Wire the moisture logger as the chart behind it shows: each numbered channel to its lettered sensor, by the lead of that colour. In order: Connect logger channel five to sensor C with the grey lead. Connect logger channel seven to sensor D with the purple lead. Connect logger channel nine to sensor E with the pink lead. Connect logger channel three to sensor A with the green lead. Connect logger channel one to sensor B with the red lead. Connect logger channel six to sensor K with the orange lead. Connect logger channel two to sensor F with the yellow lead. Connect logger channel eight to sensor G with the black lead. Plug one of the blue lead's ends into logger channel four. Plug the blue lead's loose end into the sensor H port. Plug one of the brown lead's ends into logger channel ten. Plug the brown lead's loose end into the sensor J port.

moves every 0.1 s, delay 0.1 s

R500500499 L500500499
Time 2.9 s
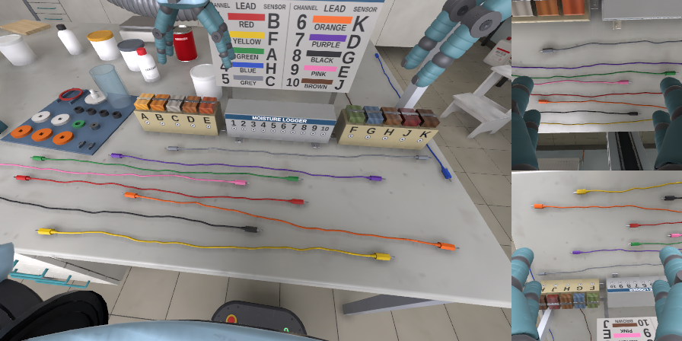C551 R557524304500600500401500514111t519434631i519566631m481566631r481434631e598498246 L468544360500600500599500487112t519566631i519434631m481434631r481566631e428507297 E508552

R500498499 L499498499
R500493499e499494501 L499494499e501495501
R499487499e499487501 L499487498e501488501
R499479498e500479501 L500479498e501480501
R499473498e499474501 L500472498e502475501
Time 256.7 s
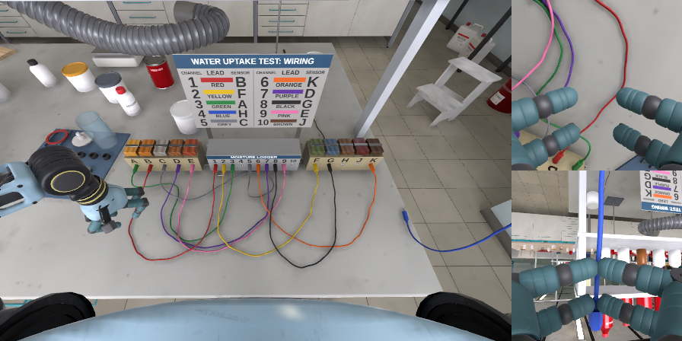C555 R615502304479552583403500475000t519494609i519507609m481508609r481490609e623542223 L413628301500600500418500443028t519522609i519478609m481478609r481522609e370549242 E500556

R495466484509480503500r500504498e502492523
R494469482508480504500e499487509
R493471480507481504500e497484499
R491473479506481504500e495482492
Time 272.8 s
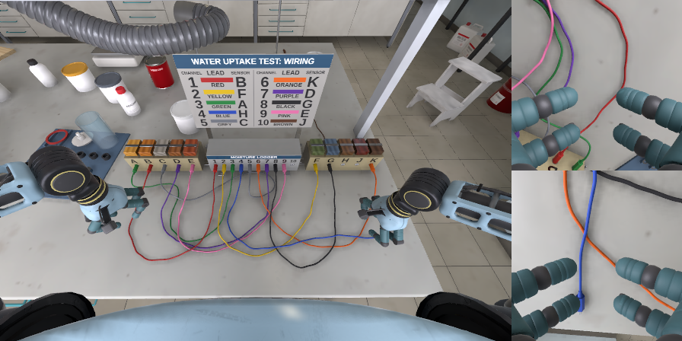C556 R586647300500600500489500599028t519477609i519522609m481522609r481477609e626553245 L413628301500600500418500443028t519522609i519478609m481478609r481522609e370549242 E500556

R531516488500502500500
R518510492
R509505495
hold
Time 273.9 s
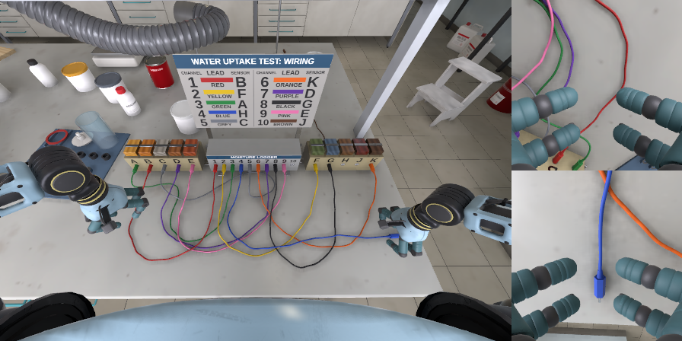C556 R597652296499600500491500600028t519477609i519522609m481522609r481477609e626550243 L413628301500600500418500443028t519522609i519478609m481478609r481522609e370549242 E500556

hold
hold
hold
R500507500t500505500i500495500m500495500r500505500
R499514501500501499500
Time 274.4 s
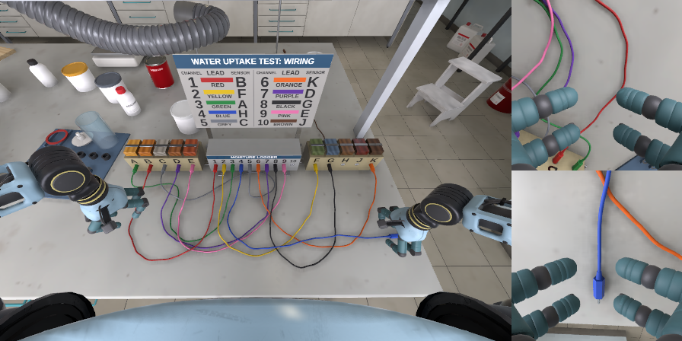C556 R596652296500600500491500600028t519477609i519522609m481522609r481477609e626550243 L413628301500600500418500443028t519522609i519478609m481478609r481522609e370549242 E500556

R499521501t500505500i500495500m500495500r500505500
R499524501
R499523500501501500500t500502499i500497499m500497499r500503499
R500520499t500502500i500498500m500498500r500503500
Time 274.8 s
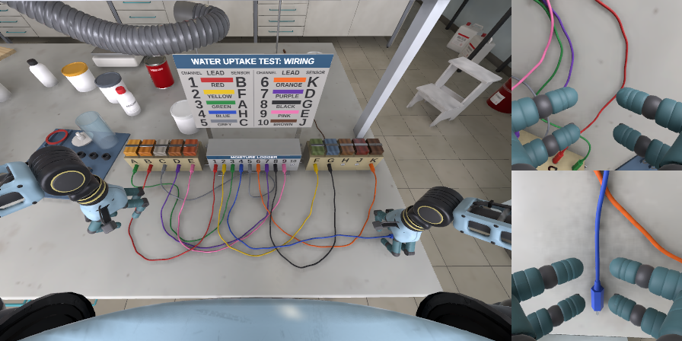C556 R596657297500600499492501600018t519483609i519517609m481517609r481482609e625555245 L413628301500600500418500443028t519522609i519478609m481478609r481522609e370549242 E500556

R500515499t500502498i500497498m500497498r500503498
R500511499t500500501i500500501m500500501r500500501
Rt500502499i500497498m500497498r500503498
R500503499t500499501i500500501m500500501r500500501
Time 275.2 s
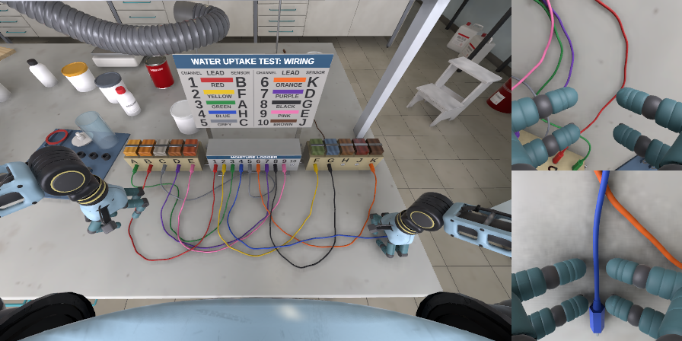C556 R596663297500600500493500600014t519485608i519515608m481515608r481485608e625558246 L413628301500600500418500443028t519522609i519478609m481478609r481522609e370549242 E500556

Rt500501500i500497499m500497499r500503499
Rt500503499i500495498m500495498r500505498
Rt500504498i500493496m500493496r500507496
Rt500504499i500494497r500506497
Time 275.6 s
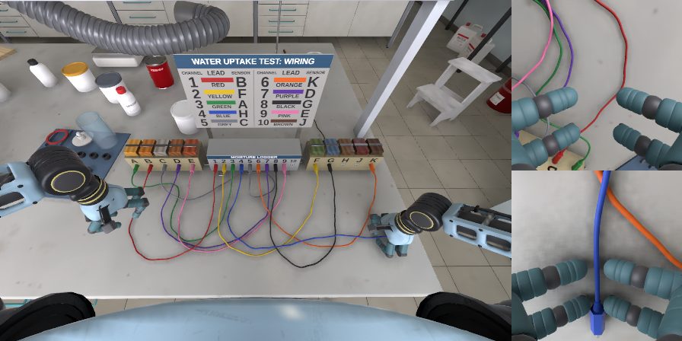C555 R596663297500600500493500600010t519486607i519512607m481513607r481487607e625559247 L414628301500600500418500443028t519522609i519478609m481478609r481522609e371549243 E500556

Rt500503500i500495498m500495498
R500498499r500504499
R500496499t500502501m500496499r500504499
R500494499t500502500i500497499m500495498r500505498
